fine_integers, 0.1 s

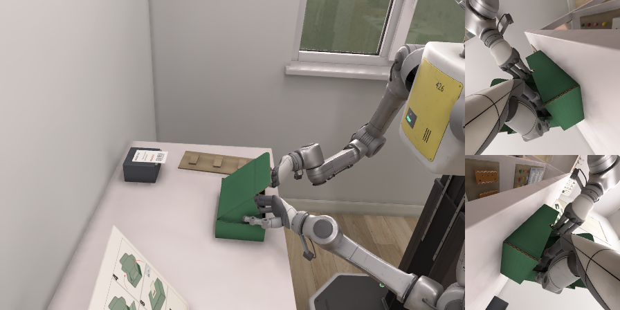R 573 -89 889, 98 -13 -15, 13 99 0, 0, tips 17 42 133, 25 56 134, 7 57 133, -11 46 60. L 585 102 886, 99 1 -16, -1 100 0, 7, tips 17 -39 133, 23 -62 135, 6 -62 134, -11 -66 130. Base. Camera 658 918 1598, -2 -85 -53, -100 -1 6
57281,-8930,88857,1143,17205,-972,0,1732,4231,13270,2498,5592,13429,677,5661,13339,-1067,4608,6046,58513,10182,88627,-59,17311,81,721,1672,-3858,13261,2347,-6194,13484,611,-6204,13365,-1127,-6554,12953,0,0,0

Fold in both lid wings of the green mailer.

57346,-8940,88725,1159,17250,-981,0,1532,6330,12370,2201,4299,12830,622,5044,13097,-1064,4557,6043,57365,10367,88781,-135,17317,147,1325,1622,-3411,13311,2347,-6641,13484,611,-6602,13415,-1127,-6741,13054,0,3,1
